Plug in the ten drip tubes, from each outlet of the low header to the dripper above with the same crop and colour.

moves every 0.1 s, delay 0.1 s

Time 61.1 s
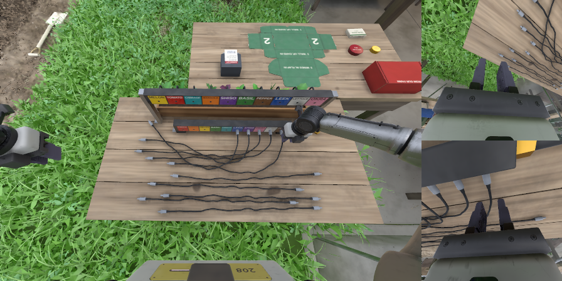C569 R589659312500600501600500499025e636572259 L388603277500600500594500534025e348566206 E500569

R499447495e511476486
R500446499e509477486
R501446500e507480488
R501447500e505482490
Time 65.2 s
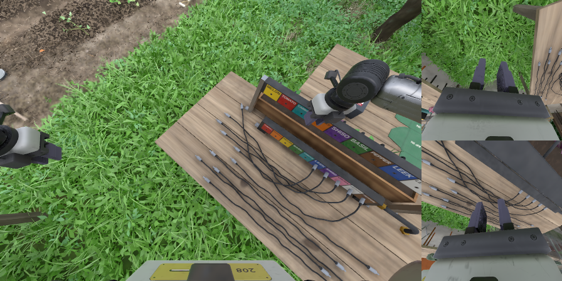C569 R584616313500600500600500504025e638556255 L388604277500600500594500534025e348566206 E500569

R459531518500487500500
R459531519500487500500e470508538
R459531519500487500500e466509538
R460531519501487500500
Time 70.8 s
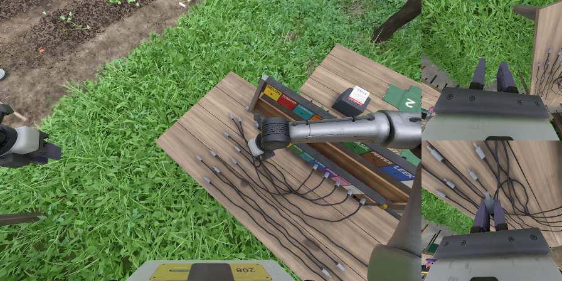C569 R550640290500600500596500529012e627564270 L388603277500600500594500534025e348566206 E500569

R551478481500512500500
R550479481500512499500e540492441
R550479480500512499500e535494437
R551481479499512499500
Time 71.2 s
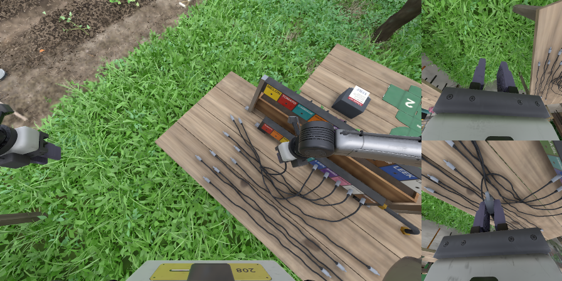C569 R571631282500600501599500512012e644561245 L388603277500600500594500534025e348566206 E500569

R551483477499511500500
R550487475499512500500
R550489473500512500500
R549492471500512499500
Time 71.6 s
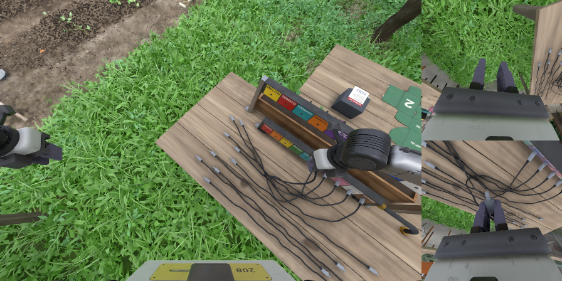C569 R592625272499600500600501494012e652567214 L388604277500600500594500534025e348566206 E500569

R549494470500512499500e499524425
R548496469500512499500
R548498468500511500500
R549498467499511500500
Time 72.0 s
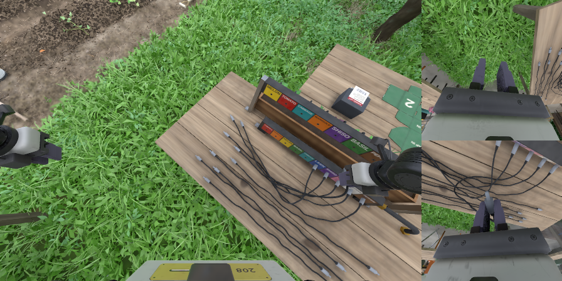C569 R612622259499600501597501478012e650575184 L388603277500600500594500534025e348566206 E500569

R549498467499512499500e481514445
R548498468500512499500e479514452
R548498468500512499500e479511457
R549498468500512499500e481504466
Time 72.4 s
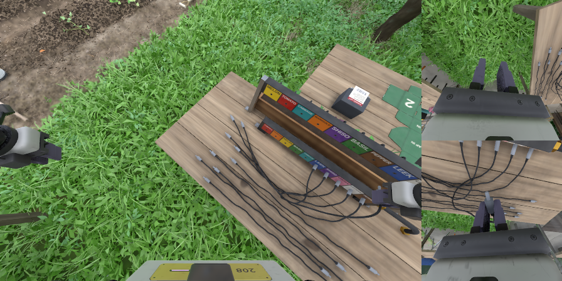C569 R632622246499600500592501462012e641581163 L388604277500600500594500534025e348566206 E500569

R549499469500512500500e483503472
R550502471500512500500e486503479
R551505475500512499500e490503486
R552512483499512499500e498500497
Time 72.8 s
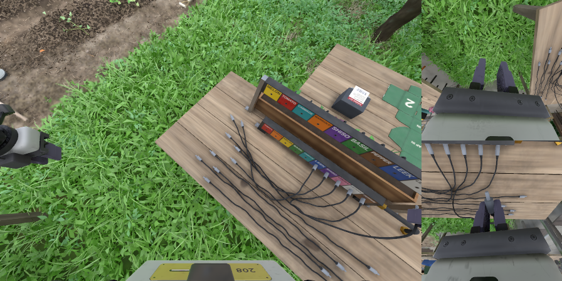C569 R652622233499600501584501446012e635582153 L388604277500600500594500534025e348566206 E500569

R551517492499511499500e504501506
R545520504500508499500e510501516
R537519514500505499500e514501523
R527516519500503499500
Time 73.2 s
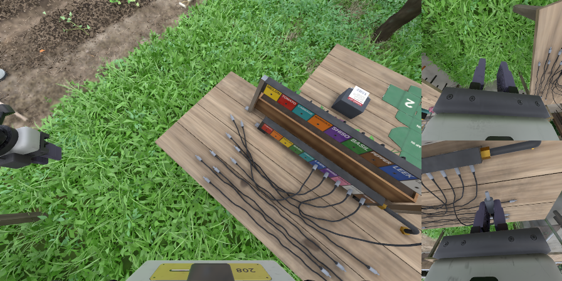C569 R672629231499600500576501435012e638582158 L388604277500600500594500534025e348566206 E500569

R519511519
R510506513
hold
hold
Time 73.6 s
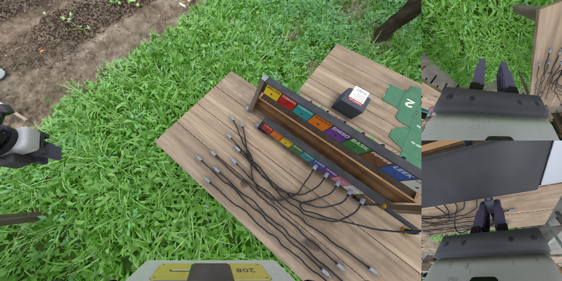C569 R679633236500600500575500434012e642582164 L388604277500600500594500534025e348566206 E500569

hold
hold
hold
R502499504
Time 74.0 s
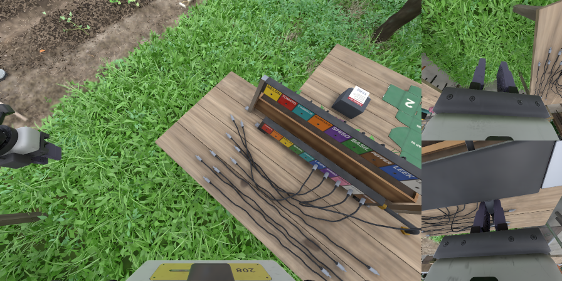C569 R679633236500600500575500434012e642582164 L388604277500600500594500534025e348566206 E500569

R504498507
R507499510
R509499511
R511498513
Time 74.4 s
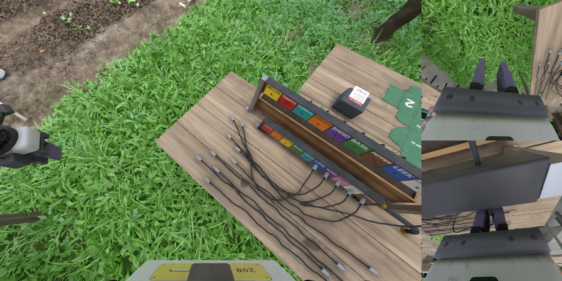C569 R681633239500600499575500434012e644581168 L388604277500600500594500534025e348566206 E500569

R513496516502500499500
R513496516
R514495516
R513494514
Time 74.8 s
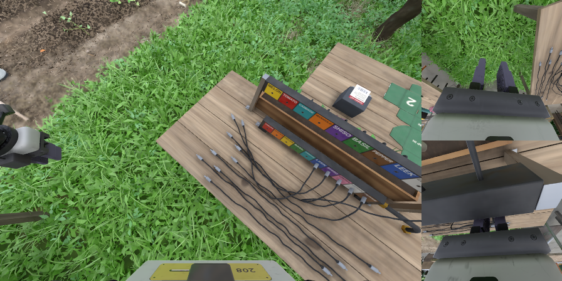C569 R683632242498600499575501434012e646579172 L387603277500600500594500534025e348566207 E500569

R512494513
R506497506e498505497
R499499499503500497500e494507488
R498499498
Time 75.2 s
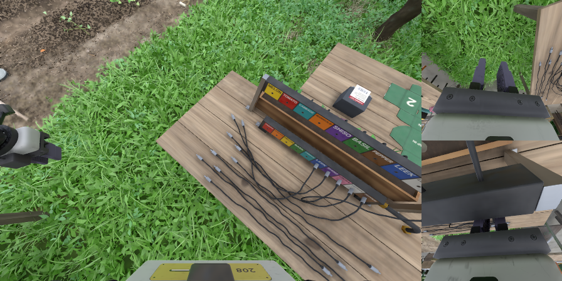C569 R683633241499600499575500434012e645581170 L388604277500600500594500534025e348566206 E500569

R498499499
hold
hold
hold
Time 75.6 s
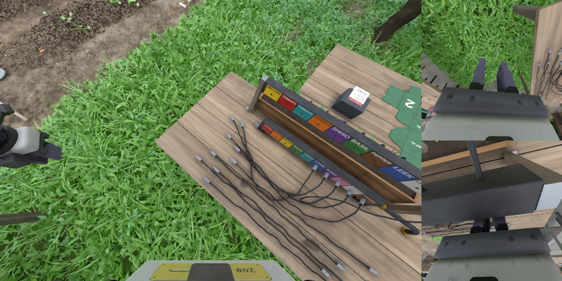C569 R682633241500600500575500434012e644581169 L388603277500600500594500534025e348566206 E500569

R498498499500500500513
hold
hold
hold
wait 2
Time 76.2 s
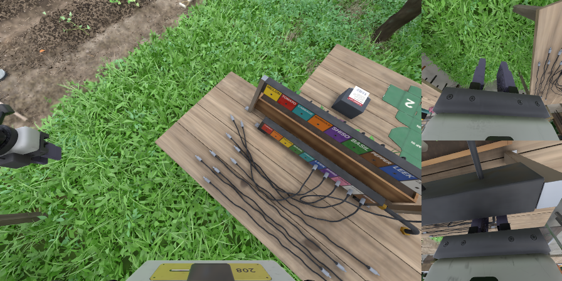C569 R682632241500600500575500434025e644581168 L388603277500600500594500534025e348566206 E500569

hold
hold
R500501500
hold
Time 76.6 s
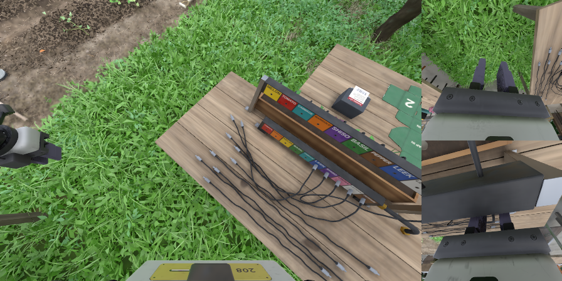C569 R682632241500600500575500434025e644581168 L388604277500600500594500534025e348566206 E500569

hold
hold
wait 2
R496489495
R490479490500499500500
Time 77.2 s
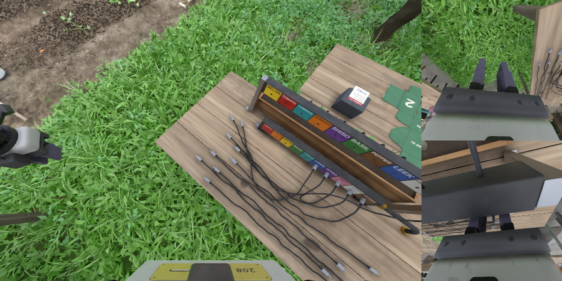C569 R682632241500600500575500434025e644581168 L388604277500600500594500534025e348566206 E500569

R477473486500498500500
R465474487500496500500e488502477
R455483500500493500500e492503486
R450493516500490501500e500502501
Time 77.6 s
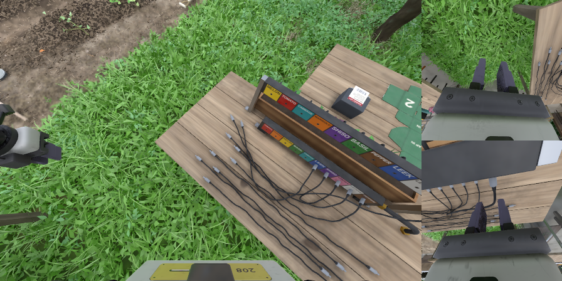C569 R671622236501600500577500437025e640581160 L388604277500600500594500534025e348566206 E500569

R448499527499488501500e507499513
R448500529499488501500e509499516
R448500529500488500500e511496522
R447500529500487500500e513493526
